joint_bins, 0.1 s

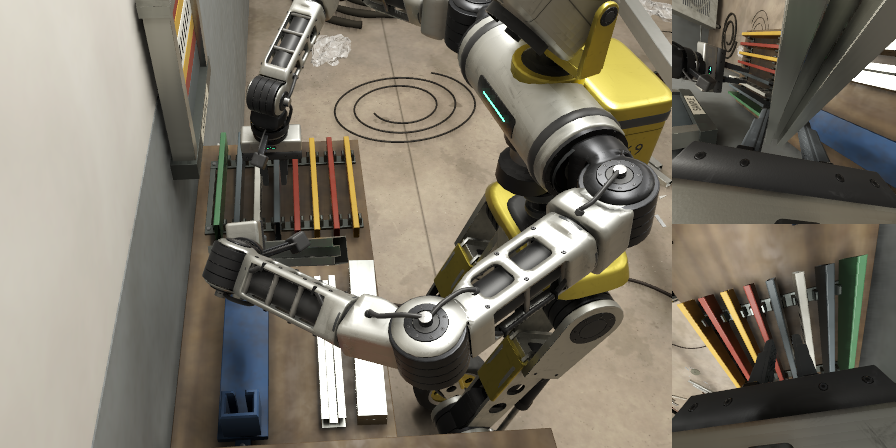R joints 90 60 -113 109 -101 72 -26, 393 -295 849, -2 -9 -100, 98 -20 0, 24. L joints 79 24 -90 74 125 -64 26, 467 -24 936, -27 -67 -70, 9 70 -71, 40. Torso joints 424. Base. Camera 548 744 1790, -18 -67 -72, -97 26 0

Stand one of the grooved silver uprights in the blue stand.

128 128 128 128 128 128 128 56 129 126 127 126 131 130 140 0 129 128 128 128
